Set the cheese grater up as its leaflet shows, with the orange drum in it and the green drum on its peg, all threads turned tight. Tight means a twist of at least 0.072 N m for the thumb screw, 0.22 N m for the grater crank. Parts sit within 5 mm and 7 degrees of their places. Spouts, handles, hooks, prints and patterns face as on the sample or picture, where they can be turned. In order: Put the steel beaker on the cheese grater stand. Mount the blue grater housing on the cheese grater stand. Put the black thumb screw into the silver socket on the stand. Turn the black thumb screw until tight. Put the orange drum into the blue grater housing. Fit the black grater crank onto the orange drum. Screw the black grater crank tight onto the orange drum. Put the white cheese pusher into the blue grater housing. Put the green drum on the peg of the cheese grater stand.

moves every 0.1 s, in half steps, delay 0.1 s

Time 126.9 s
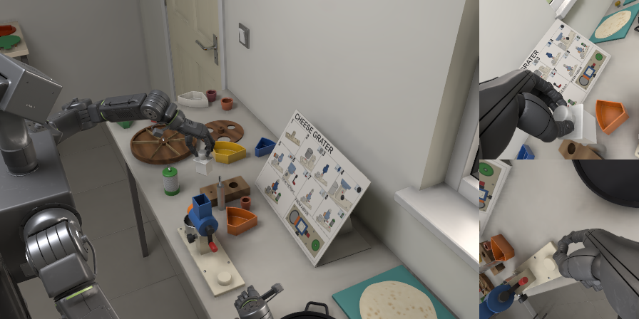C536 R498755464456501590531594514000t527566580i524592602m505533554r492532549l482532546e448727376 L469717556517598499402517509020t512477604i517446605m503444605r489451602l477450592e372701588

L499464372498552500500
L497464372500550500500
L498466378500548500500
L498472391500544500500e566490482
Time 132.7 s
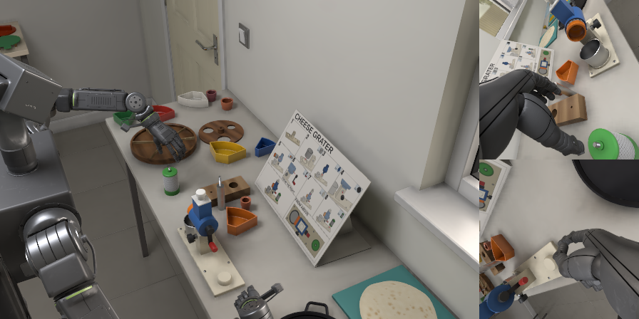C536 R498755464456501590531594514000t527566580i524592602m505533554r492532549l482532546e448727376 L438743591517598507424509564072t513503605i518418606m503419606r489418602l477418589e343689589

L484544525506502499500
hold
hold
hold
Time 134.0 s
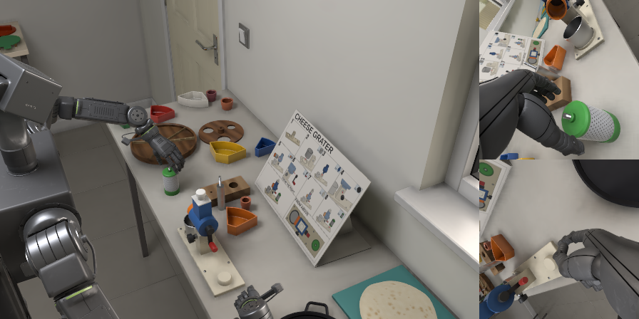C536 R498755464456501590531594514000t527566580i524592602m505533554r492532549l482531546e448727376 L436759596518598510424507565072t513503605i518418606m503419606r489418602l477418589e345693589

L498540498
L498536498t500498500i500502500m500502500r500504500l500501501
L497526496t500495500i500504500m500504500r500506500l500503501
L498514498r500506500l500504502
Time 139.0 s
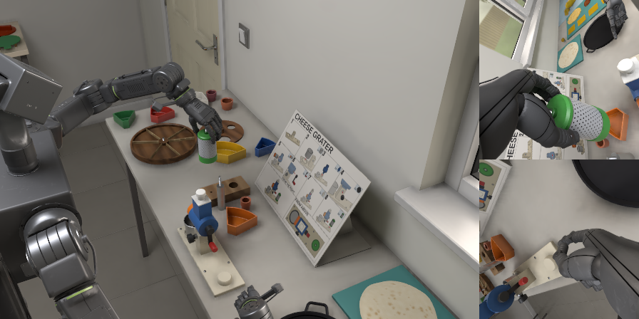C536 R498755464456501590531594514000t527566580i524592602m505533554r492532549l482532546e448727376 L475700550516598511421506561046t513491605i517433606m503433605r490439602l477437592e387685588

L529500348e591480455
L523504347500498498500e589472451
L517512348e586470446
L514530353498498500500e583480440
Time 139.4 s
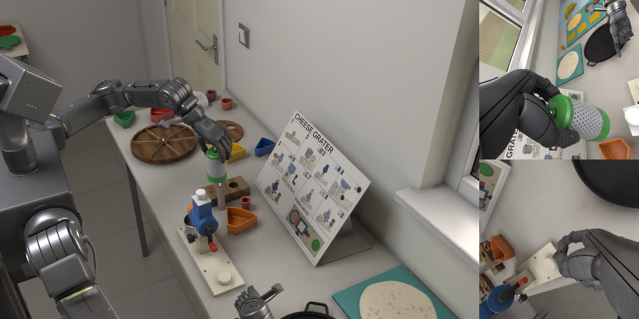C536 R498755464456501590531594514000t527566580i524592602m505533554r492532549l482531546e448727376 L482700527517598512420506560046t513491605i517433606m503433605r490439602l477437592e402681581

L512554362498498500500t502477496r499502499
L507584383
L505608404500498498500
L500628431500498498500
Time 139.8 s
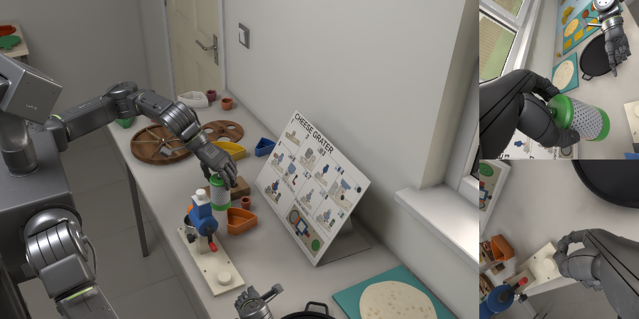C536 R498755464456501590531594514000t527566580i524592602m505533554r492532549l482532546e448727376 L485707505516598512419506559046t514491605i517433606m503433605r489440602l477437592e415680572

L499640449
L497646462498498498500
L496648468
L495642472500498500500
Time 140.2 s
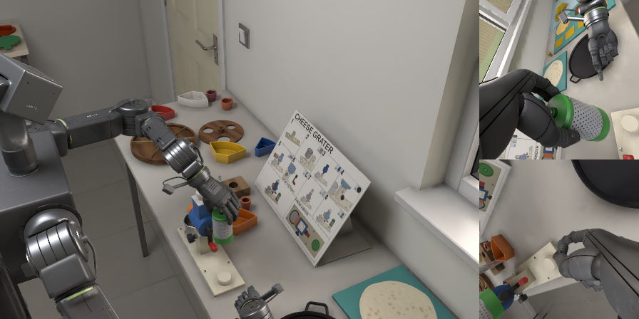C536 R498755464456501590531594514000t527566580i524592602m505533554r492532549l482532546e448727376 L486728495516598512419506558046t514491605i517433606m503433605r489440602l477437592e419692566

L495632474500498500500
L495610483
L496584489t500477496i500514498m501507498
L495552497
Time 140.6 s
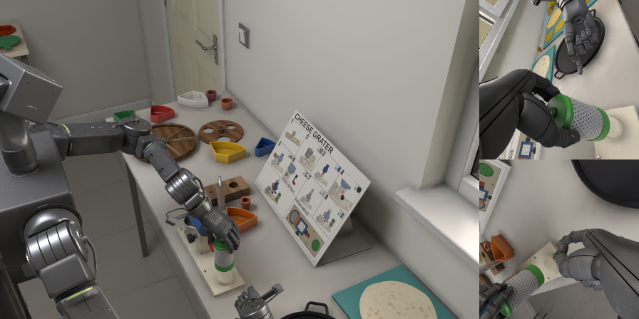C536 R498755464456501590531594514000t527566580i524592602m505533554r492532549l482532546e448727376 L485749490516598512418506557046t514491605i517433606m503433605r489440602l477437592e418705562

L496524499
hold
hold
hold
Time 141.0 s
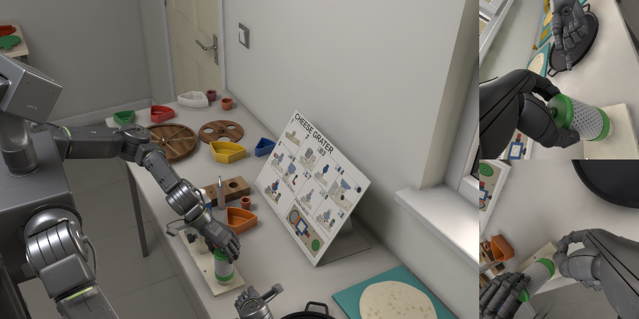C536 R498755464456501590531594514000t527566580i524592602m505533554r492532549l482532546e448727376 L485756490516598512418507557046t513491605i518433606m504433605r489440602l477437592e417709561

hold
hold
L496498503
L497498505
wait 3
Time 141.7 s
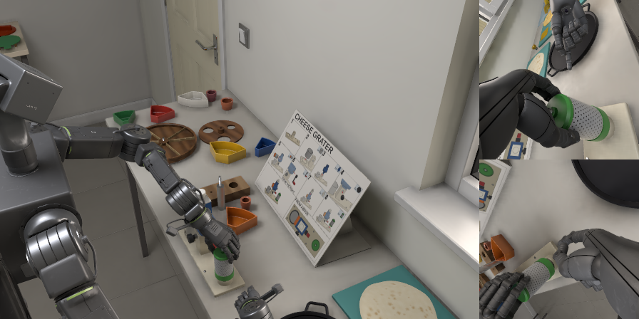C536 R498755464456501590531594514000t527566580i524592602m505533554r492532549l482531546e448727376 L485756490516598512418507557046t513491605i518433606m504433605r489440602l477437592e417709561

L498510502
L498520502
L498528502
L496528503498500502500t499477496r501501500
L496528503
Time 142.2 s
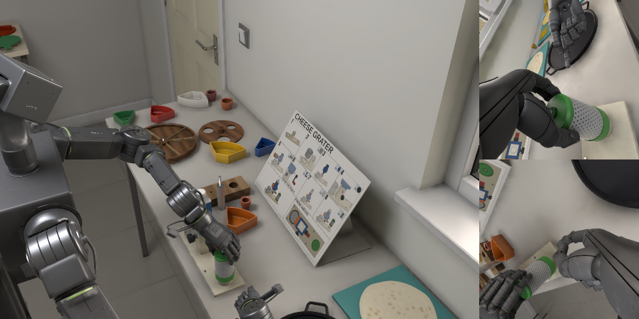C536 R498755464456501590531594514000t527566580i524592602m505533554r492532549l482532546e448727376 L485758491516598512418506556046t513491605i518433606m504433605r489440602l477437592e417710560

L496524503
L498518500
hold
hold
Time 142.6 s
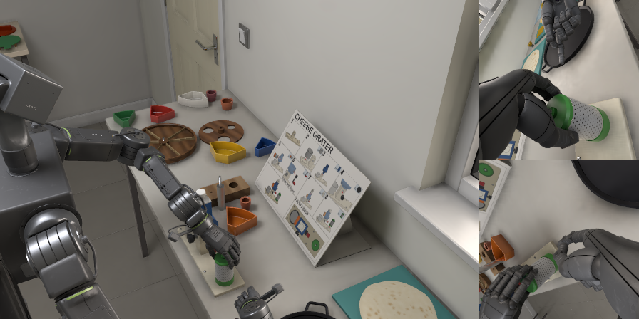C536 R498755464456501590531594514000t527566580i524592602m505533554r492532549l482531546e448727376 L485763491515598511418506556046t512491605i518433606m504433605r489440602l477437592e416712560

L496500501
Lt502477496m500508499
hold
Lt501483498i499510499m500506499r500501500
Lt500494500i500504500m500502500
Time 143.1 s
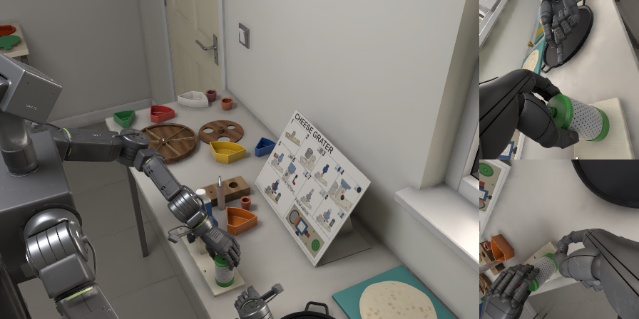C536 R498755464456501590531594514000t527566580i524592602m505533554r492532549l482531546e448727376 L485763491515598511418506556046t512491605i518433606m504433605r489440602l477437592e416712560

Lt499500500i500499500m500499500r500499500l500499500
Lt499501500i500499500m500498500r500498500l500498500
Lt500501500i500498500m500498500r500497500l500497500
Lt500502500i500498500m500498500r500497500l500497500
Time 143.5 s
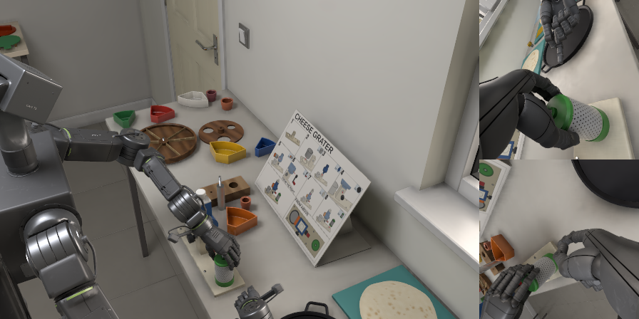C536 R498755464456501590531594514000t527566580i524592602m505533554r492532549l482531546e448727376 L485763491515598511418506556049t512493605i518431606m503431605r489439602l477437592e416712560

L498496500t500505500i500494500m500495500r500493500l500493500
L498476500t501509500i500490500m500490500r500484500l500487499
L498454502t501507500r500485500l500488498
L501432506500498498500l501493498
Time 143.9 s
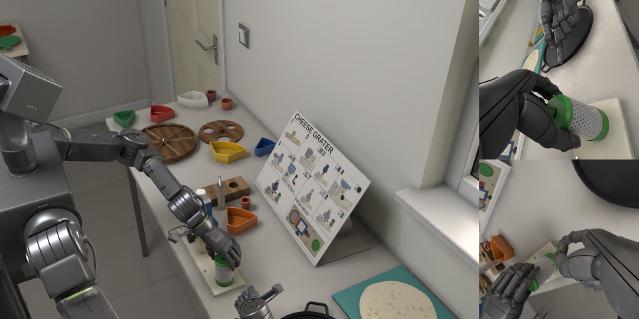C536 R498755464456501590531594514000t527566580i524592602m505533554r492532549l482531546e448727376 L485763491515598511418506556059t512497605i518425606m503426605r489431602l476428592e416712560

L504418513499496496500l500496498
L516408534495490493500
L528402554492484491500t500499500e494452534
L538398572490480488500e487450539
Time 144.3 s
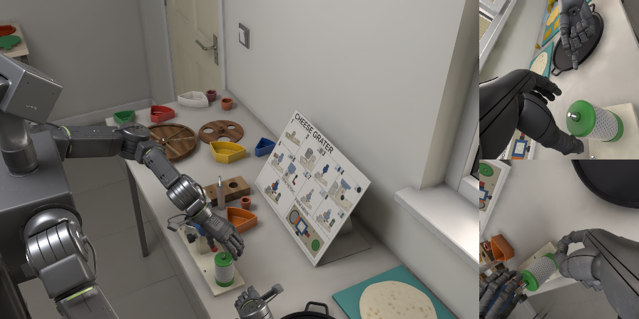C536 R498755464456501590531594514000t527566580i524592602m505533554r492532549l482532546e448727376 L486751492516598511417508555069t513502605i518420606m503421605r489421602l477423591e417707562

L544394584487476486500
L547398593485474484500
L545406602485472484500
L536432618485472484500
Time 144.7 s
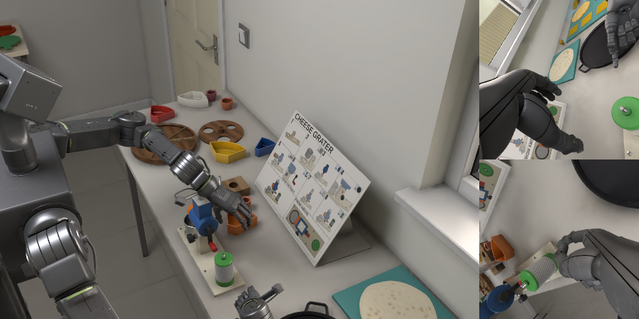C536 R498755464456501590531594514000t527566580i524592602m505533554r492532549l482532546e448727376 L493735504522597507412517544068t513501605i518420606m503421605r489420602l477422591e414700569

L520460631487472484500
L488486636487472484500
L457504634487472482500
L429524623485472482500e375522561
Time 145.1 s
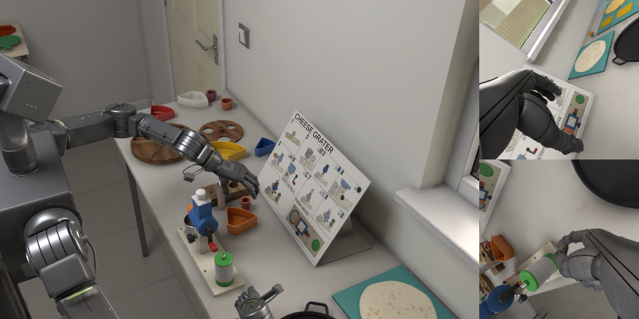C536 R498756464456501590531594514000t527566580i524592602m505533554r492532549l482532546e448727376 L498727523529596503408527528068t513501605i518420606m503420605r489420602l477422591e405698576

L412544607485474484500
L407558592487476486500
L413560579488478488500
L426554562490482490500
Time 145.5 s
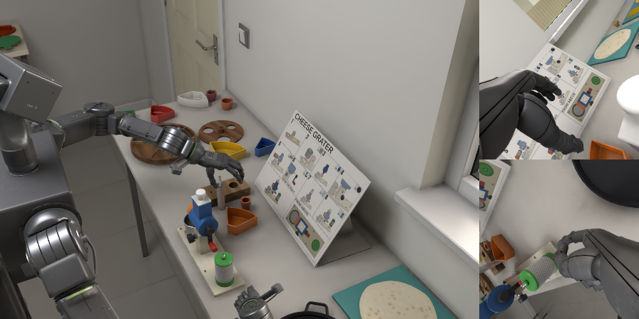C536 R498755464456501590531594514000t527566580i524592602m505533554r492532549l482532546e448727376 L487732541537593500408537512068t513501605i518420606m503420605r489420602l477422591e385702585

L443542547492486491500
L462526527
L480514514
L491504504500498500500
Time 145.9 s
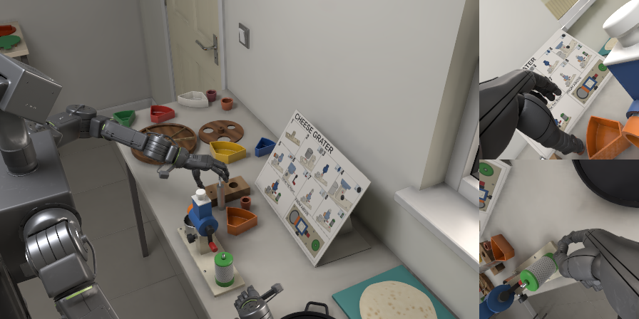C536 R498755464456501590531594514000t527566580i524592602m505533554r492532549l482531546e448727376 L477739550542591499409542503068t513501605i518420606m503420605r489420602l477422591e371706587

hold
hold
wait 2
L498500500
Rt500499502
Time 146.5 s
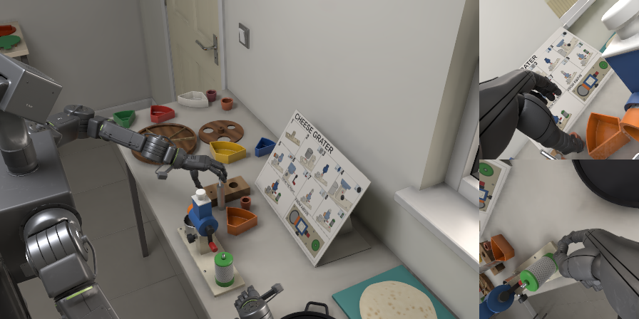C536 R498755464456501590531594514000t527566580i524592602m505533554r492532549l482531546e448727376 L476740550542591500409542502068t513501605i518420606m503420605r489420602l477422591e370706587

Rt499487514i498499501m500499510r500498504l500500501
Rt495464525i496498502m499509533r500497520l502495510
Rt490441524i494497502m499535548r498521548l500505534
Rt488440513m498555540r497552549l496534544
Rt489453501m499549520r498556532l494559530
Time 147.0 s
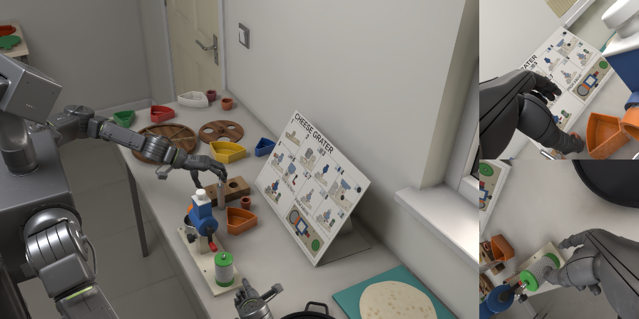C536 R498755464456501590531594514032t521525606i519591604m503549595r491534584l481527568e448727376 L476740550542591500409542502068t513501605i518420606m503420605r489420602l477422591e370706587

Rm500527504l497549510
Rm500511499r500517498l496529495
Rr500509499l499510495
Rr500506499
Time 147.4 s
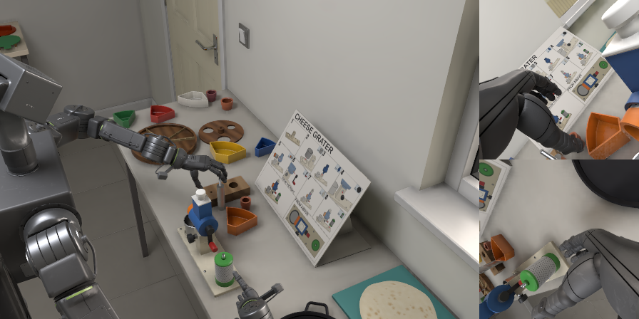C536 R498755464456501590531594514081t513490603i518590604m503588606r490585603l477584588e448727376 L476740550542591500409542502068t513501605i518420606m503420605r489420602l477422591e370706587

hold
hold
hold
Rl499503498
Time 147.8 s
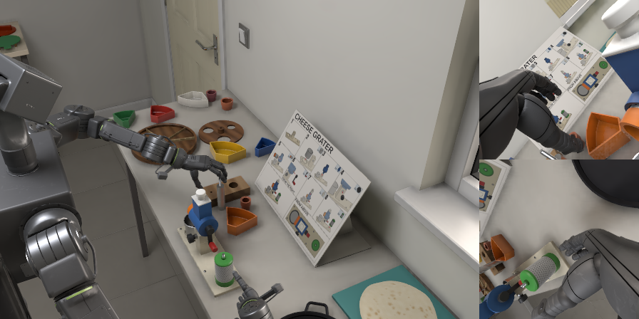C536 R498755464456501590531594514081t512490603i518590604m503590605r490590602l477585587e448727376 L476740550542591500409542502068t513501605i518420606m503420605r489420602l477422591e370706587

hold
hold
hold
hold
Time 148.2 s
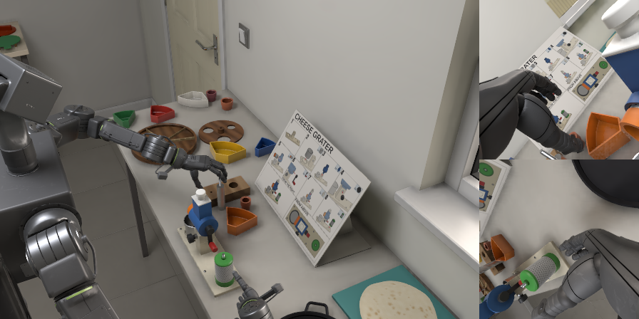C536 R498755464456501590531594514081t512490603i518590604m503590605r490590602l477585587e448727376 L476740550542591500409542502068t513501605i518420606m503420605r489420602l477422591e370706587

hold
hold
hold
hold
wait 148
done
